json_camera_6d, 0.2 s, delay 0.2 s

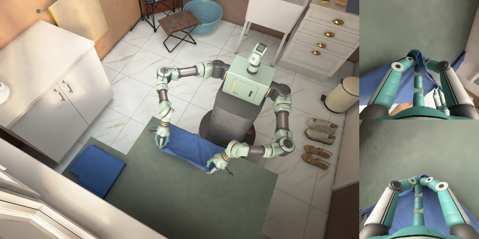R -121 167 1400, -19 89 41, 0 -42 91, 2, tips 0 -7 147, 4 8 147, -10 5 147. L 172 305 1322, -54 63 56, -33 46 -83, 0, tips 0 9 148, 6 -6 149, -4 -6 147. Base. Camera 2183, 0 -49 -87
{"right": {"position": [-0.121, 0.167, 1.400], "rotation": [-0.982, -0.169, -0.082, -0.004, -0.418, 0.908], "gripper": 0.002, "thumb": [0.000, -0.007, 0.147], "index": [0.004, 0.008, 0.147], "middle": [-0.010, 0.005, 0.147]}, "left": {"position": [0.172, 0.305, 1.322], "rotation": [0.773, 0.632, 0.043, -0.326, 0.455, -0.829], "gripper": 0.000, "thumb": [0.000, 0.009, 0.148], "index": [0.006, -0.006, 0.149], "middle": [-0.004, -0.006, 0.147]}, "base": [0.000, 0.000, 0.000]}

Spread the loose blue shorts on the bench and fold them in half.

{"right": {"position": [-0.122, 0.167, 1.399], "rotation": [-0.981, -0.172, -0.085, -0.006, -0.416, 0.910], "gripper": 0.041, "thumb": [0.000, 0.022, 0.125], "index": [-0.028, -0.016, 0.113], "middle": [0.027, -0.015, 0.114]}, "left": {"position": [0.173, 0.306, 1.321], "rotation": [0.774, 0.632, 0.043, -0.324, 0.453, -0.830], "gripper": 0.047, "thumb": [0.000, -0.024, 0.125], "index": [-0.032, 0.018, 0.111], "middle": [0.030, 0.018, 0.112]}, "base": [0.087, 0.000, -0.002]}
